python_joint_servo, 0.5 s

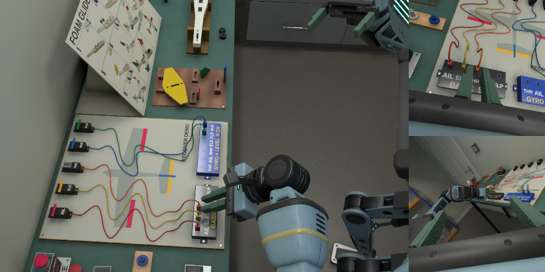R joints 68 50 8 142 -76 60 26, 382 -166 259, 38 92 -9, 84 -38 -39, 110. L joints 125 54 -89 128 -136 88 87, 564 255 51, 73 17 -67, 23 -97 0, 15. Torso joints 313. Camera 456 672 914, 16 -56 -81, -96 -29 1
right.servo_j([1.186, 0.874, 0.136, 2.474, -1.329, 1.047, 0.446])
right.gripper.move(0.110)
left.servo_j([2.176, 0.948, -1.561, 2.231, -2.379, 1.541, 1.526])
left.gripper.move(0.015)
torso.move(0.313)

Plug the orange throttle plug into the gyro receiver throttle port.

left.servo_j([2.147, 0.935, -1.572, 2.177, -2.410, 1.502, 1.510])
